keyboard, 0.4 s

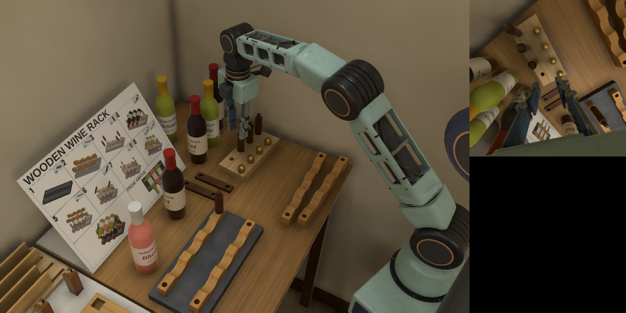R 12 908 1026, 0 100 0, 65 0 -76, 36. Base. Camera 1070, 0 71 71, 100 0 0

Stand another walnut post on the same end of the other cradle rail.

> d10 f21 w43 e1
